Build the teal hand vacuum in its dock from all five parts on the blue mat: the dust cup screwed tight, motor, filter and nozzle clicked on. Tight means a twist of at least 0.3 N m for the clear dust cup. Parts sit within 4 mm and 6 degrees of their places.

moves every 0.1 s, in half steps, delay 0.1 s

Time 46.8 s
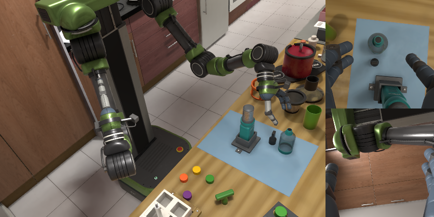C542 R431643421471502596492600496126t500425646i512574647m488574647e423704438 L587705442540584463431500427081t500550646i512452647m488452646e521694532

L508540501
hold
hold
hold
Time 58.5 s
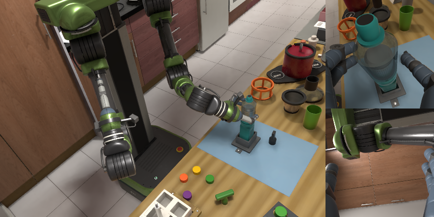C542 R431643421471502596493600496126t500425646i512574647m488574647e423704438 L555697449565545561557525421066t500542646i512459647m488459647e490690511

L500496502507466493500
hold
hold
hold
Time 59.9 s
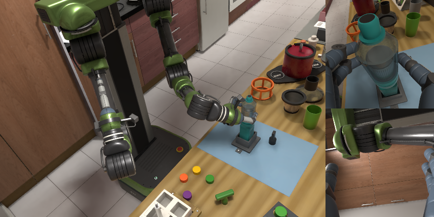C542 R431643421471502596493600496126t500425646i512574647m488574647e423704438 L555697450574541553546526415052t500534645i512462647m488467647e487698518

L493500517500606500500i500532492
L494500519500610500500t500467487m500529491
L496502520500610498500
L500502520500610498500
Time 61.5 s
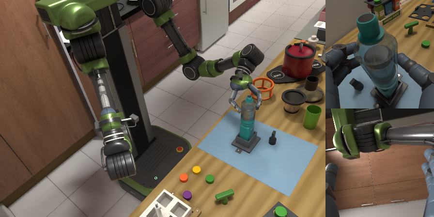C542 R431643421471502596492600496126t500425646i512574647m488574647e423704438 L556698452499540409404525512051t500533644i512462647m488467646e513709549

L501500506
hold
hold
L501500506502498498500t500475492i500524494m500522494
L498500504502494498500t500491498i500509499m500508499
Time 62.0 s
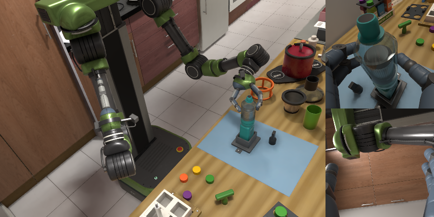C542 R431643421471502596493600496126t500425646i512574647m488574647e423704438 L556698452495540409405525516051t500533644i512462647m488467646e514708549

L498500504500484498500t500501500i500499500m500499500
L496500504500472500500t500502500i500498500m500498500
L492502503500446500500t500503500i500497500m500497500
L490502501500422500500t500503500i500497500m500497500
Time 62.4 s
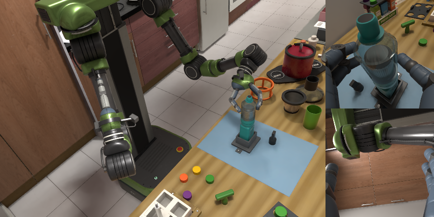C542 R431643421471502596493600496126t500425646i512574647m488574647e423704438 L556698452504541409404526507056t500535644i512459647m488465647e510711551

L488500497500400500500t500507501i500496500m500494500
L486496497500386498500t500506501i500498500m500495500
L486494495498378498500t500504501i500502500m500497500
L488492495498376498500
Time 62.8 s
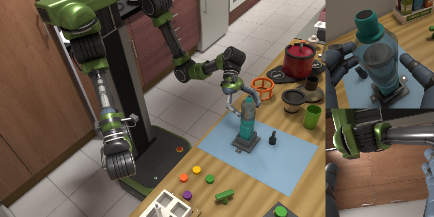C542 R431643421471502596493600496126t500425646i512574647m488574647e423704438 L555699451550543425413526457066t500541645i512456647m488460647e493718556

L489492493496378498500
L491490491496380496500
L493492487498378496500
L495492486498376496500
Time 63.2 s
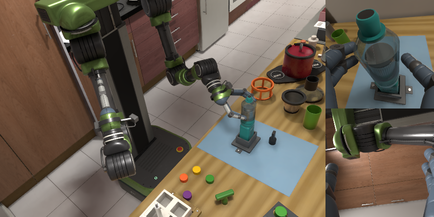C542 R431643421471502596493600496126t500425646i512574647m488574647e423704438 L555699451586542472459527413066t500542645i512459647m488459647e486716547

L497492484498374496500
L499492486498376496500
L501490488500380498500
L503490490500390498500
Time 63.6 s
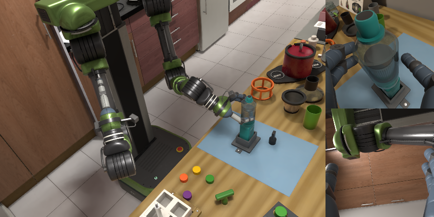C542 R431643421471502596493600496126t500425646i512574647m488574647e423704438 L556699450585541532523527406066t500542645i512459647m488459647e486702523

L501490494500410498500
L502492498498434498500
L500494502498460498500
L500496504
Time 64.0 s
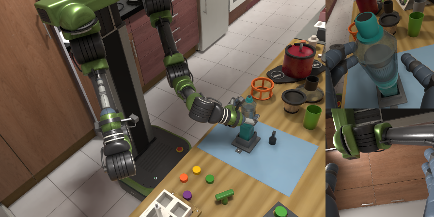C542 R431643421471502596492600496126t500425646i512574647m488574647e423704438 L555698449561541568564526428066t500542645i512459647m488459647e491684506

L500496504500492500500
hold
hold
hold
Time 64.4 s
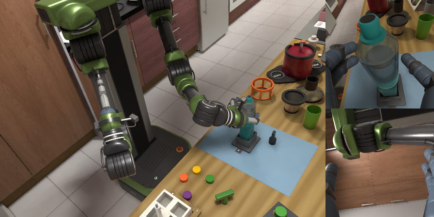C542 R431643421471502596493600496126t500425646i512574647m488574647e423704438 L555697450556541572568526432066t500542645i512459647m488459647e491682505

L498500504500504500500t500493500i500507500m500507500
L498500504500508500500t500488500i500512500m500512500
L498500504500516500500t500488500i500512500m500512500
L498498504498526500500t500496500i500499499m500512500
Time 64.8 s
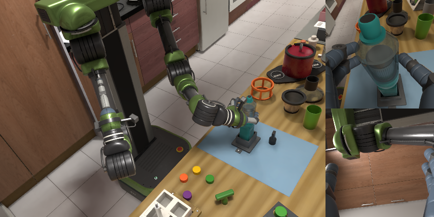C542 R431643421471502596493600496126t500425646i512574647m488574647e423704438 L555697450559541570566526429054t500536646i512462647m488467647e491684506

L497500506500546500500t500493499i500506499m500504499
L495500508500568500500t500480494i500517496m500514496
L493502513500588500500t500467488i500529493m500524492
L493500515500600500500t500465486i500532492m500528491
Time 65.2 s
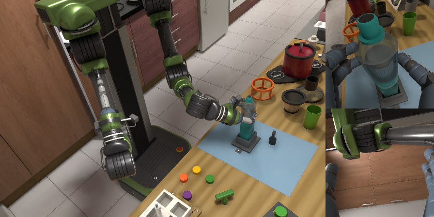C542 R431643421471502596493600496126t500425646i512574647m488574647e423704438 L555698450577541548541526413052t500533645i512461647m488467647e487698518

L493500517500606500500i500533491m500529491
L496500518500610500500
L498500518500610498500t500467488m500530491
L500502520500610498500
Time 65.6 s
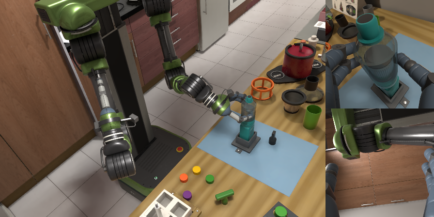C542 R431643421471502596493600496126t500425646i512574647m488574647e423704438 L555698450591542497485526405051t500533644i512462647m488467647e485714540

L502502518500610498500
L504502518500610500500
L505502516500612500500
L507502515500612500500
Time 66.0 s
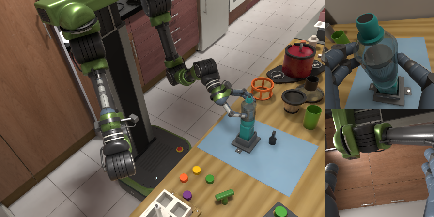C542 R431643421471502596493600496126t500425646i512574647m488574647e423704438 L555698451573542446434526429051t500533644i512462647m488467647e489719555

L509502513500612500500
L511502511500612500500
L511502511500608500500
L511502509498600500500
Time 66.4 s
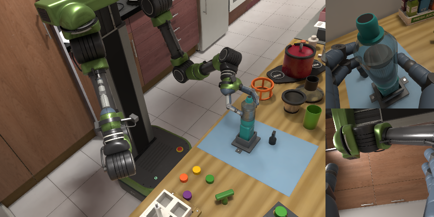C542 R431643421471502596493600496126t500425646i512574647m488574647e423704438 L555698452531541414406526479051t500533644i512462646m488467646e501715554

L509500507498580500500
L505500508500560500500t500466487i500530493m500527493
L499500506502540498500t500463485i500527494m500524494
Lt500462485m500522496
